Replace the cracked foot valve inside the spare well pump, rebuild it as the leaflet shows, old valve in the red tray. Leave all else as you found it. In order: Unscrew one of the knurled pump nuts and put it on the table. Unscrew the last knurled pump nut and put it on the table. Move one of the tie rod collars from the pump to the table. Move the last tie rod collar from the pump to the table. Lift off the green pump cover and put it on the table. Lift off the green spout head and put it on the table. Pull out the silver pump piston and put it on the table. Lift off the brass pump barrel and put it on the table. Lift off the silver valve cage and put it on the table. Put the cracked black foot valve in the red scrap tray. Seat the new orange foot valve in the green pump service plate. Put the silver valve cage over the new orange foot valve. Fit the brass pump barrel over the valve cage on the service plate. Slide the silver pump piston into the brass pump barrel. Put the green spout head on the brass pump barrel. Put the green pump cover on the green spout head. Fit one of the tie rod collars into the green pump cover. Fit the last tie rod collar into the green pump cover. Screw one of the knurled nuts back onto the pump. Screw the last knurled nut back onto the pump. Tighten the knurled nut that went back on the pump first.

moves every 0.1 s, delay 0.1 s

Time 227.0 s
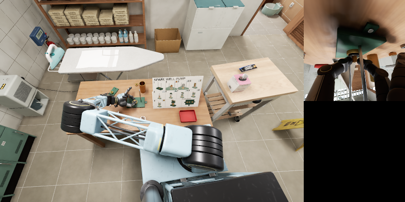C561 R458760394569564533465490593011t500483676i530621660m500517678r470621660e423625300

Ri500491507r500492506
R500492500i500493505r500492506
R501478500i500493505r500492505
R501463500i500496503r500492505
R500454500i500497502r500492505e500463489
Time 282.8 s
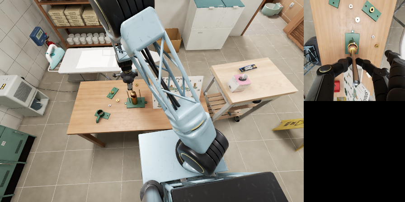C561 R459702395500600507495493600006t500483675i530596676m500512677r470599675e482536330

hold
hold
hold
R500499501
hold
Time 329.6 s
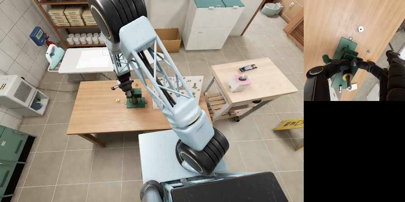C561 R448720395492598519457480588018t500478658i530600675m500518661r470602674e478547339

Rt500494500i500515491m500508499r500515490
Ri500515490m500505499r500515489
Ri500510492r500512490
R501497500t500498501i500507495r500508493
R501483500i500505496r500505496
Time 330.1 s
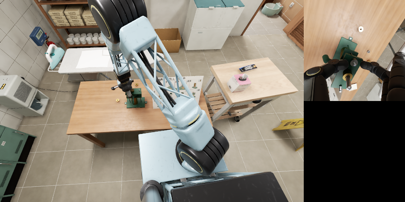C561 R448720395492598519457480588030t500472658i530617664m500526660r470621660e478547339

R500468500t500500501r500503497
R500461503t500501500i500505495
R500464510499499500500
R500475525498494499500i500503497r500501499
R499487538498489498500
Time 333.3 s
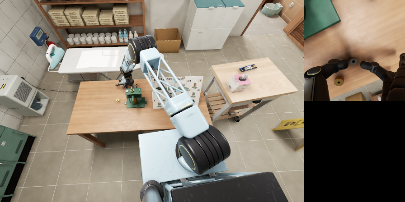C561 R442770436493600503409492542029t500473658i530625657m500525660r470625657e488608378

Rt500504500m500495500
Rt500503500m500495500
Rt500503500m500495500
Rt500503500m500495500
Rt500500499m500499499
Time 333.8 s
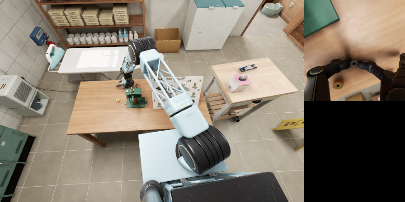C561 R442771436493600503409492542016t500478659i530625657m500518660r470625657e488608378

Rt500502498i500496504m500495497r500497503
Rt500505497i500493506m500491495r500494505
Rt500506497i500493506m500490495r500493506
Rt500507497i500492506m500490496r500492506
Ri500492506r500492506
R501498499i500492506m500490496r500492506
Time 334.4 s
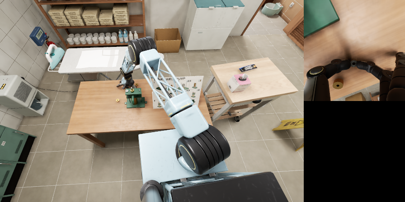C561 R442771436493600503409492542014t500479658i530616664m500516659r470616663e488608378

R501483499i500492505r500492505
R501466500i500492505r500492505
R502450498t500507496i500492505r500492505
R505445494i500492505r500492505
R509444489500503500500r500492504
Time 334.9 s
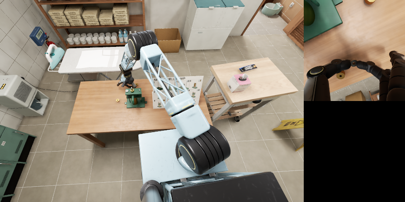C561 R443756435493600504409492542013t500479658i530604672m500516660r470604672e490591376

R513447484499506499500r500493504
R518451477499512499500i500499500r500494503e502447478
R521456473499517499500e501448474
R526461468499520499500e502451473
R529464465498520499500i500497501e504454472
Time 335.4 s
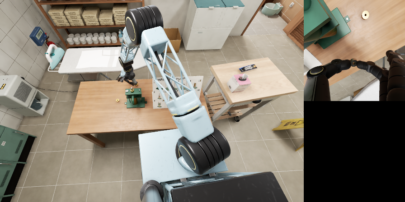C561 R451731424494600505419492558013t500479658i530599675m500516660r470595676e493564364

R531466463498519499500
R530467462499519499500i500496501
R530467461499519499500
R530469463499519499500
R525477470498517499500
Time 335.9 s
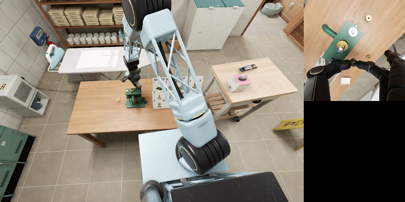C561 R466713405496600506443493582013t500479658i530594676m500516660r470595676e496542348

R519487478498513499500
R511501487499507499500
R506511493499503499500
R502513497
R501508499
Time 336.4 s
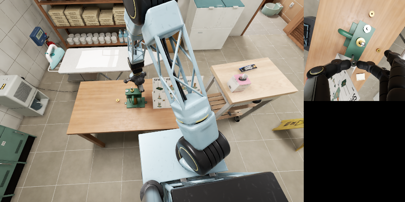C561 R473712396498600505457495590013t500479658i530594676m500516660r470595676e496539345

hold
hold
R500500500
hold
hold
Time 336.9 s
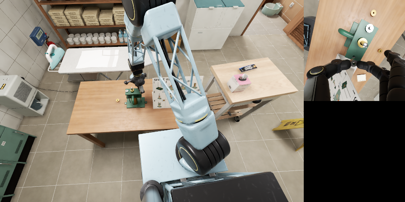C561 R474713396498600504457495590013t500479658i530594676m500516660r470595676e496540346

hold
R500501500504500502500
R500503500508500504500
R500502499508500504500
R500501500506500503500
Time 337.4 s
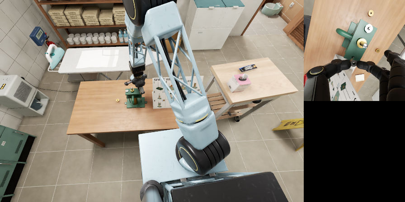C561 R473714396494599512457486589013t500479658i530594676m500516660r470595676e497539345

R500501501504500502500
hold
R500500500501500501500
hold
hold
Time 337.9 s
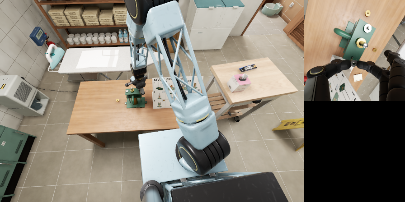C561 R473714396492598516458482589013t500479658i530594676m500516660r470595676e498539346

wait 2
R500501500
R500503500
R500505500
R501506500
R501506499
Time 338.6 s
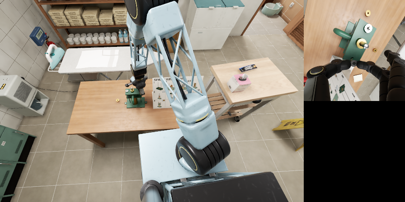C561 R473716396492598516458482589013t500479658i530594676m500516660r470595676e498540347

R501506499
R500506500
R500506500
R500506500
R500506500
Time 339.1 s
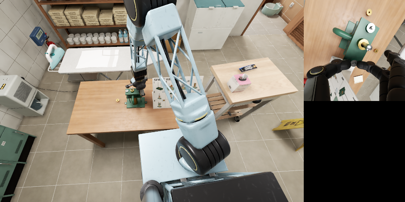C561 R473719396492598516458482589013t500479658i530594676m500516660r470595676e497542349

R500505500
R501504500
hold
hold
R500500500500499500500t500505498m500491496
R500499500t500502499m500496498
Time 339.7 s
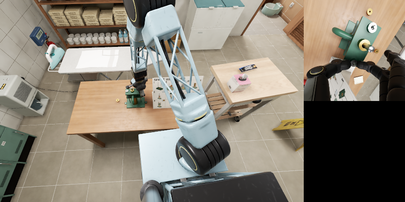C561 R473720396492598516458482589013t500479658i530594676m500516660r470595676e497543350

R500499500500499500500t500499500m500501500
hold
Rt500499500
Rt500498500m500502500
Rt500497500i500502499m500504500r500502499
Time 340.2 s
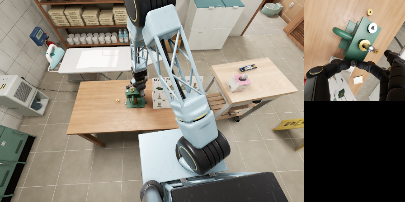C561 R473720396492598516457482588015t500478658i530594676m500516660r470595676e497543350

Rt500494500i500510495m500508500r500510495
Ri500519490m500507500r500517491
Ri500518490m500505500r500519489
Ri500515490r500515489
R501497499i500512491r500510492
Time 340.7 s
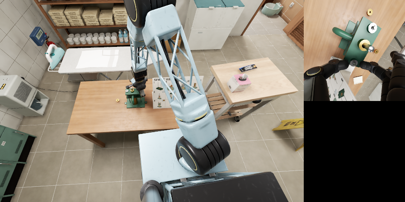C561 R473720396492598516457482588029t500473657i530613666m500525660r470613666e497543350

R501487499i500509493m500501500r500508493
R500478500i500506495r500510491
R500477500
R500483500r500503497
R500491501i500501499r500503497
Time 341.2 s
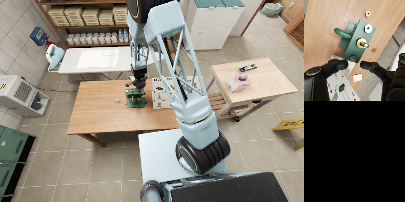C561 R473712396492598516457482588031t500472658i530624658m500526660r470620661e499537345

R500497500r500503497
Rr500503497
hold
Rt500500501m500501501r500505496
Rt500490510m500511509
Rt500469520m500532519r500505496
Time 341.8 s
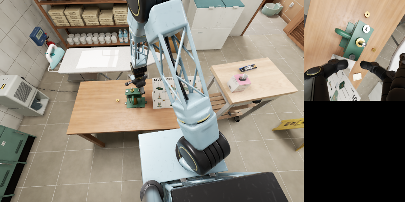C561 R473711396492598516457482588035t500470660i530624657m500528663r470620661e499536344

Rt500452519m500549518r500505496
Rt500450509m500551508
Rr500502498
Rt500480496m500516497r500502498
Rt500490497
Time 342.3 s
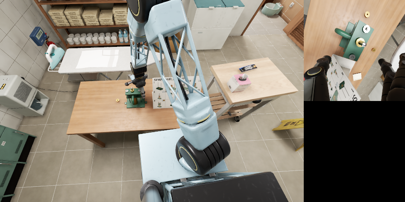C561 R473711396492598516457482588152t500413677i530624657m500588679r470623659e499536344

hold
R500502502500499500500t500500499m500498499r500502498
R498508509500495499500t500506500m500494500
R496515517499490499500t500509500m500492500
R494519523499488498500t500510500m500491500
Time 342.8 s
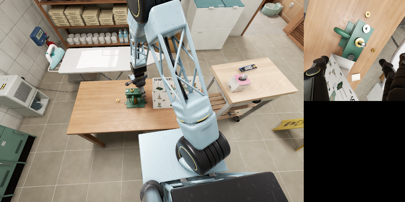C561 R472714400492599515450483585147t500414676i530624657m500584678r470622660e499540348

R494521525499487498500t500510500m500490500
R493522524499486499500t500508500m500490500
R494523525499486499500t500507500m500490500
R494523527499486499500t500506500m500489500
R493522526499486498500t500506500m500489500
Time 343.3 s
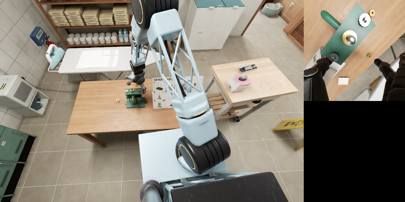C561 R469726413492599510430487571118t500426677i530625657m500568678r470622660e501553361

R493522526499486499500t500507499m500489500
R493523526499485499500t500507499m500489500
R494523527499485499500t500508499m500489500
R493523526500486499500t500508500m500488500
R493522526500486499500t500509500m500488500
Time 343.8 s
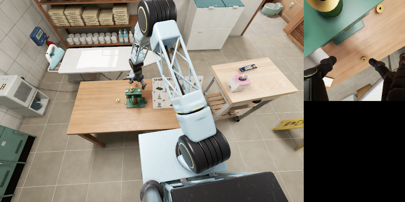C561 R465737426492600506414490550091t500436676i530625657m500551678r470622660e504569372

R493523526499486498500t500509500m500488500
R493523527499486498500t500510500m500489500
R493523526499486499500t500509500m500489500
R493522525500486499500t500509500m500495500
R494521524500487499500t500510500m500494500
